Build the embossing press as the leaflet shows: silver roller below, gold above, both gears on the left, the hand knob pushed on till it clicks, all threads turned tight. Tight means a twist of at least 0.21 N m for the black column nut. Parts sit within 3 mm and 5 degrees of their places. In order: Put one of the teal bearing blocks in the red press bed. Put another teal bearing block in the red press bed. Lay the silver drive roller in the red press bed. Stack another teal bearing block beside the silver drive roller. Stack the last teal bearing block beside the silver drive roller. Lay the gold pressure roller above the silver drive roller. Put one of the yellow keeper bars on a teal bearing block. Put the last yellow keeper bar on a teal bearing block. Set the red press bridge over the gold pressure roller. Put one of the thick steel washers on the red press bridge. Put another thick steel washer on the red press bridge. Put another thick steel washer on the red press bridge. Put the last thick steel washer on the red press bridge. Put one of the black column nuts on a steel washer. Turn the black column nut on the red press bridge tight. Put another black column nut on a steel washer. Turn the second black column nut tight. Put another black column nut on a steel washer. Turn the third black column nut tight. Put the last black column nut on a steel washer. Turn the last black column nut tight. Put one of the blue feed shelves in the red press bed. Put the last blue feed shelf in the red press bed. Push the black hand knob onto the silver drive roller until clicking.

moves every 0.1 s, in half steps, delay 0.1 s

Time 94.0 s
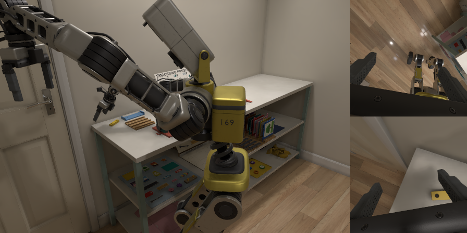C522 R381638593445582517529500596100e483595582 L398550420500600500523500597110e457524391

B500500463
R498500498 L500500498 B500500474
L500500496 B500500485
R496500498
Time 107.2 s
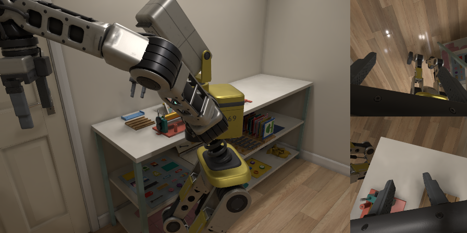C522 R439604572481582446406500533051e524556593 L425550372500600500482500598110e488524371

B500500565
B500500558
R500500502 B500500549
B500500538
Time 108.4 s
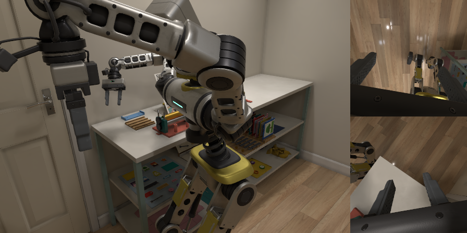C522 R416604547496582443400500507051e489556588 L454550350500600500456500590110e519524365

R506510519501530504500
R508516531505548505500
R509520541512562503500
R510522548516570500500
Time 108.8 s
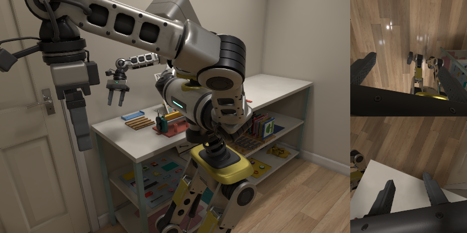C522 R417607552479583449406497534051e498553586 L454550350500600500456500590110e519524365

R512524550516572498500
R514524548515570494500
R516522546513568492500e520458470
R518522549511570489500e523504493
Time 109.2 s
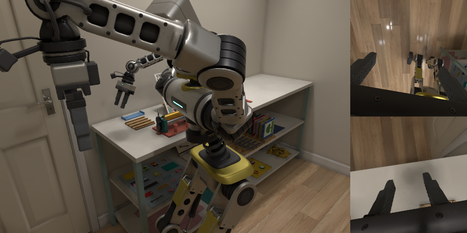C522 R419612561462588473432493573051e509540578 L454550350500600500456500590110e519524365

R522522551509574489500e520522504
R526524554507576489500e509514505
R528524552505576489500e498498500
R530524550503576490500e488488497
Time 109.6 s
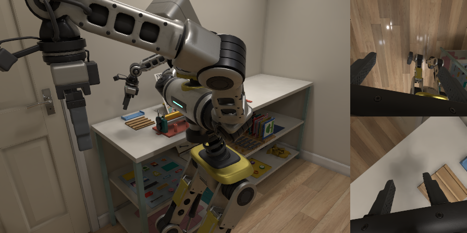C522 R425618574463593504486490599051e513542578 L454550350500600500457500590110e519524365

R532524552503576492500e484480496
R534522553504576497500e481476494
R536522553508576499500e478480495
R538522553510576501500
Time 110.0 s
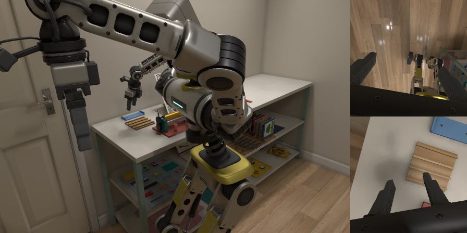C522 R431622584474594523535487593051e509538577 L454550350500600500456500590110e519524365

R540522553512576501500
R542522553516576500500
R544522554520574498500
R546522552521572496500
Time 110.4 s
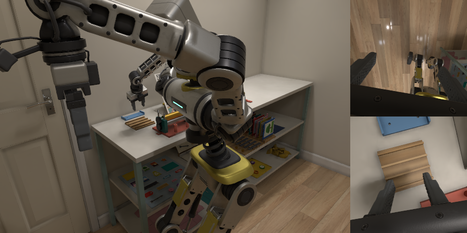C522 R441628598496590544584479551051e503536577 L454550350500600500456500590110e519524365

R548520550523572493500
R550518551524572487500e441524521
R552520549522572483500e441532523
R553520547519570480500
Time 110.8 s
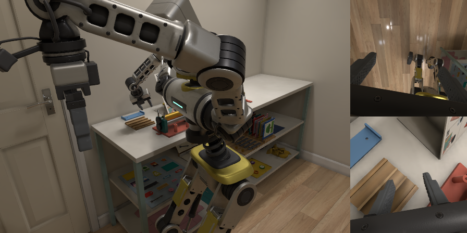C522 R450632608524582552595470503051e491539581 L454550350500600500456500590110e519524365

R553520545517570478500
R553520543511568477500
R551520543507566479500
R540518535504554484500
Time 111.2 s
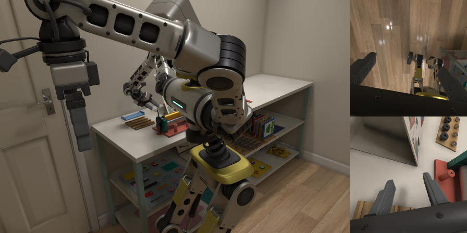C522 R463637619566567534572457446051e478548584 L454550350500600500456500590110e519524365

R529514528499540490500
R516506516499522496500
hold
R500500500
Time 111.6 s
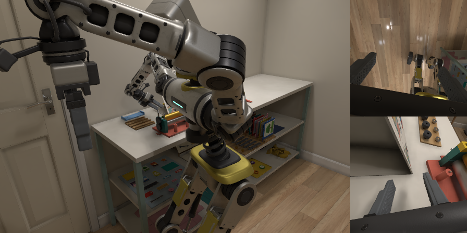C522 R469639624577562515552453429051e471556586 L454550350500600500456500590110e519524365

hold
R500500502
R511500509
R526500519
R537498525e518496502
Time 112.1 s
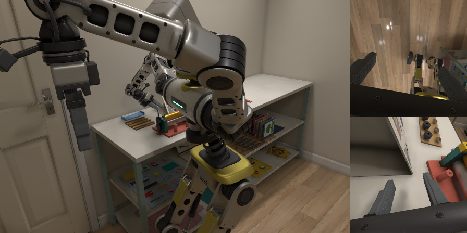C522 R469639625577562516553453430051e471556586 L454550350500600500456500590110e519524365

R541498527
R539498527
R535498524
R522500517
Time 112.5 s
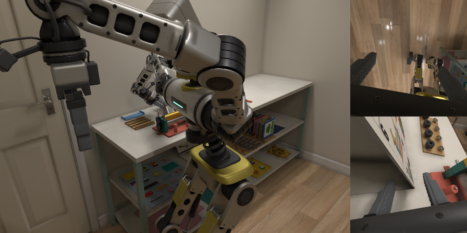C522 R478639631577562516553453429051e474555586 L454550350500600500456500590110e519524365

hold
hold
R498500498502500500460
R500500500502500500460
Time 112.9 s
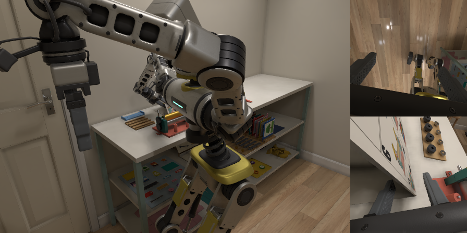C522 R481639633577562516553453429051e474555586 L454550350500600500456500590110e519524365

R500498500500500500460
R500498500500500500486
hold
hold
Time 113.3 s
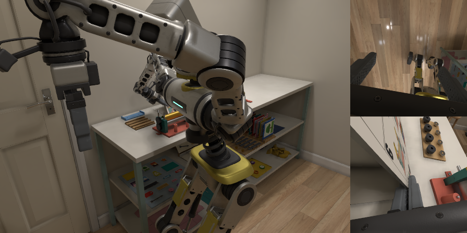C522 R481639633577562516553453429003e475555586 L454550350500600500456500590110e519524365

hold
hold
R512502497
R525502495
R533502494
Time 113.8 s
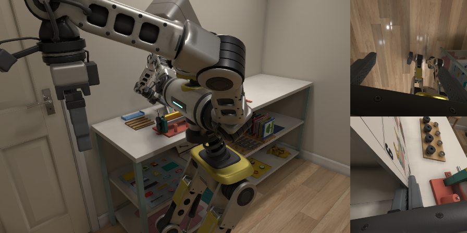C522 R482639632577562517553453430003e475554586 L454550350500600500456500590110e519524365

R535502494
R533502494
R531502494
R521502496
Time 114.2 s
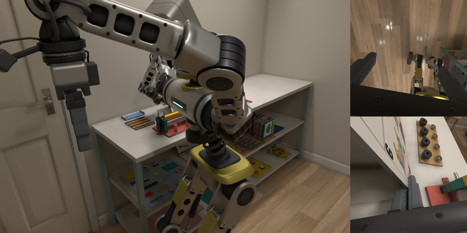C522 R489639631577562517553453430003e478551585 L454550350500600500456500590110e519524365

hold
hold
R500502500500500500540
R500502500500500502540
